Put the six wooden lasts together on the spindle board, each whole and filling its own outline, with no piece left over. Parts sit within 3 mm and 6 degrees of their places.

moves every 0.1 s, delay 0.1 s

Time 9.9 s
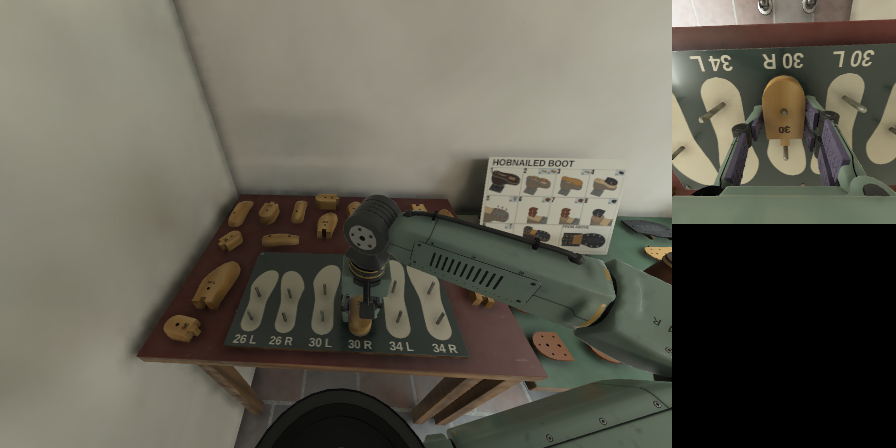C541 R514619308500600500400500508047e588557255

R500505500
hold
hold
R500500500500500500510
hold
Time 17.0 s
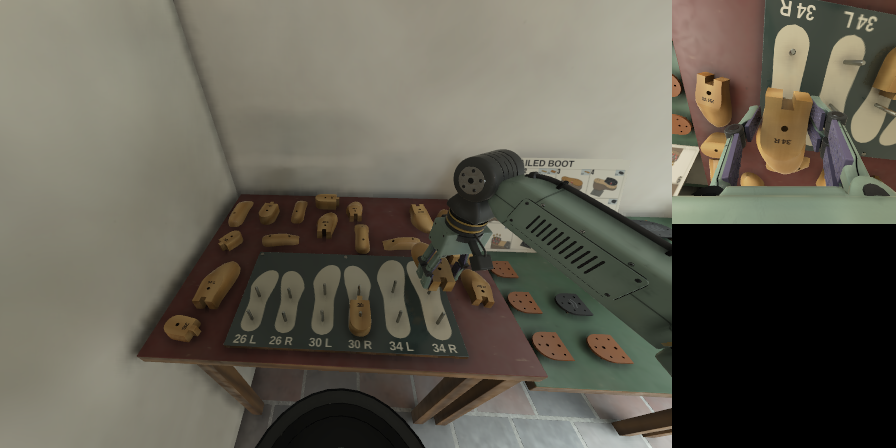C541 R558606322500600500400500491058e590560239

R500502500
hold
hold
hold
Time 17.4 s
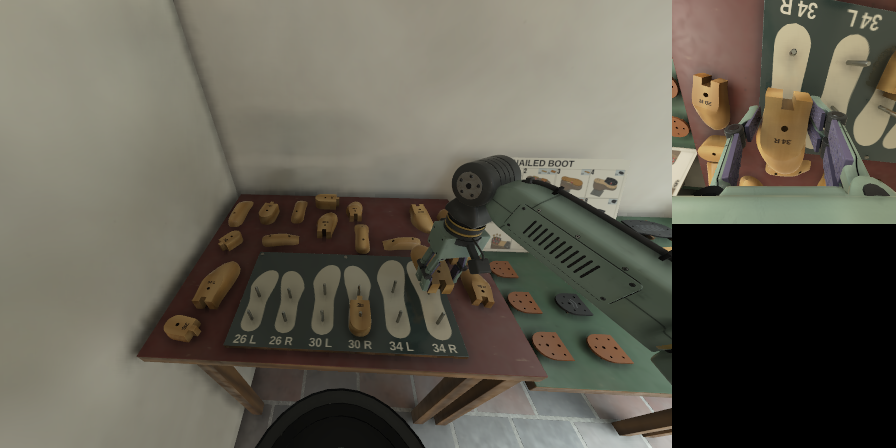C541 R558608322500600500400500491058e590561239

R500501500
R500503500
R500504499
R500506499
R500508500
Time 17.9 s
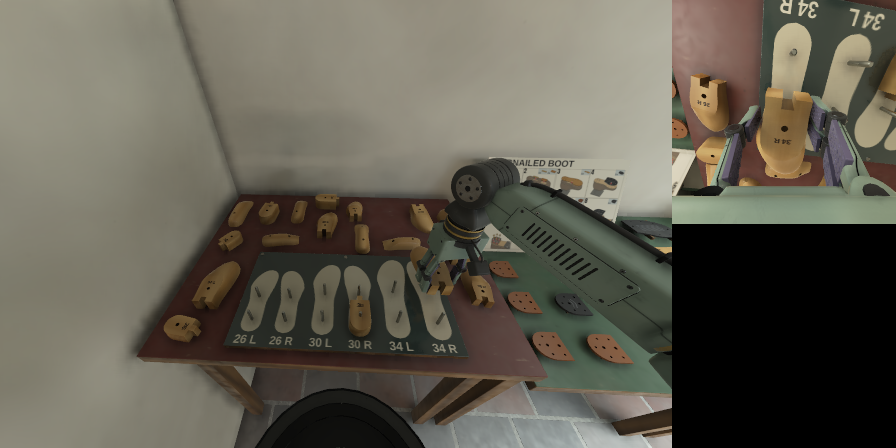C541 R558609322500600500400500491058e590562238

R500511501
R500516501
R500520500e501507500
R500519500
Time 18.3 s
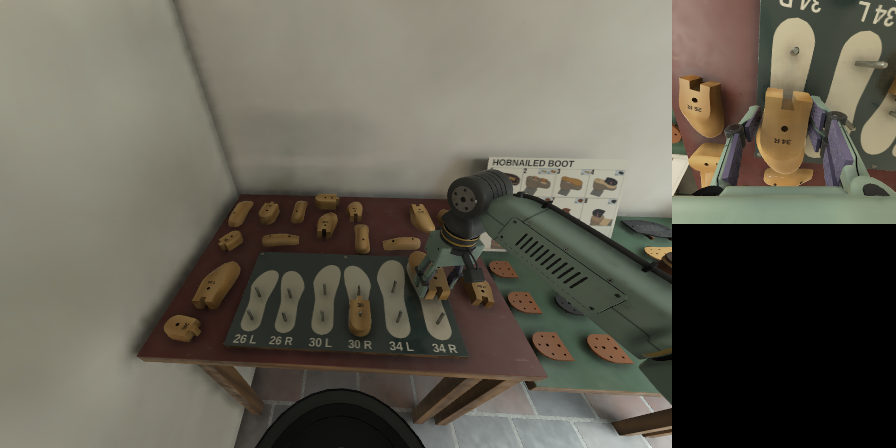C541 R558615322500600500400500491058e591564238

R500515500
R500509500
R500505500
hold
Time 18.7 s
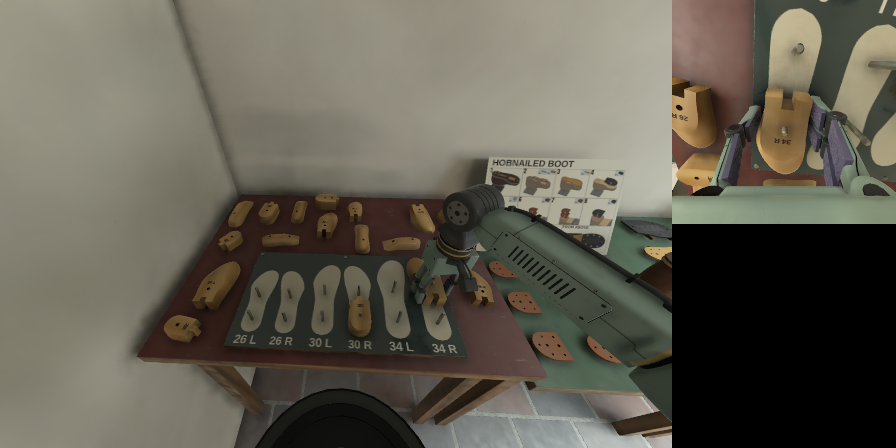C541 R558621322500600500400500491058e591567238

hold
R500500500500500500510
R500500500500500500509
hold
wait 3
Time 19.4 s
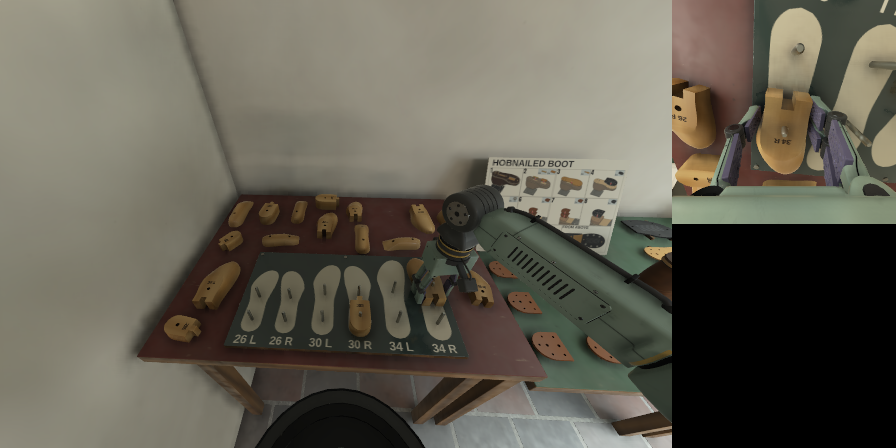C541 R558621322500600500400500491060e591568238

hold
hold
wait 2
R500494500
R501486500
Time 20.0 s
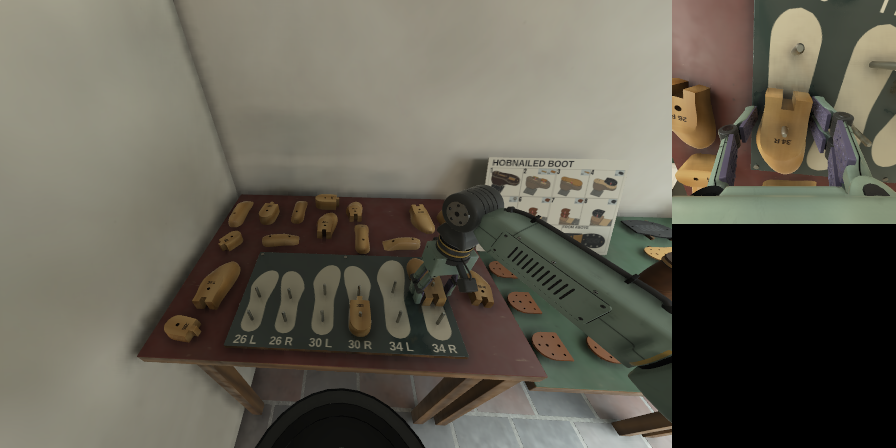C541 R558621322500600500400500491067e591568238

R503476500
R508470500499501500500e497484499
R523471501500504500500e497486495
R539477502500506500500e498491492
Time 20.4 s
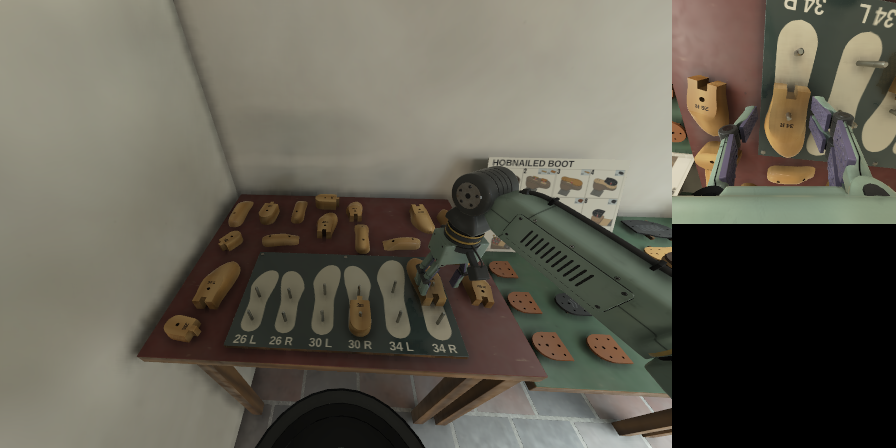C541 R561610322500600500400500492068e590563238

R553487502500507500500e499497491
R558496502500508500500e500502493
R552505502500507500500e501506495
R539511501500505499500e501506498
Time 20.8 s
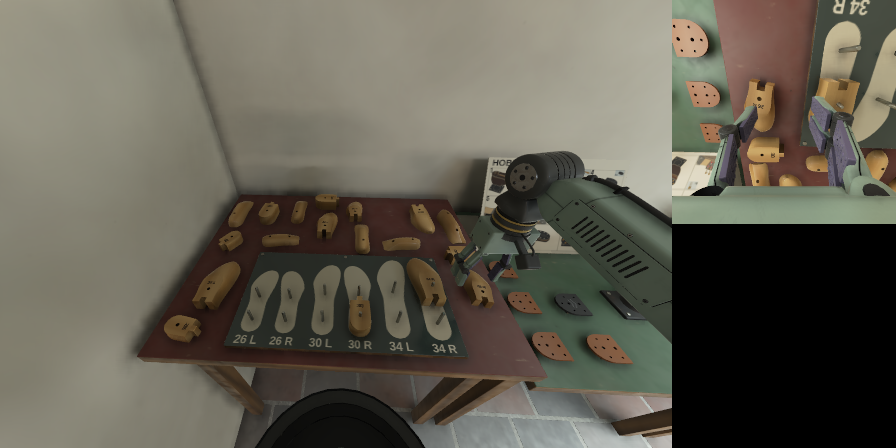C541 R582606323499600500400499502067e590562235

R522514501500503499500
R509513501
R502511500
R500506500
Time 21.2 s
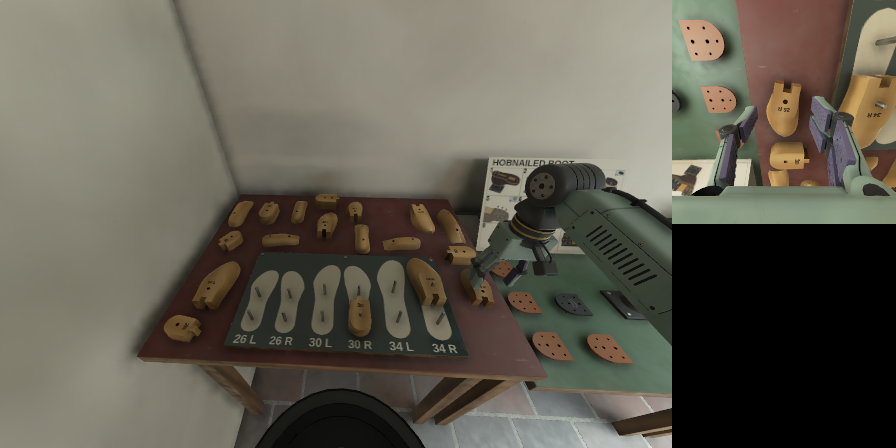C541 R590611323499600500400499506067e590565234

hold
R500501500
hold
hold
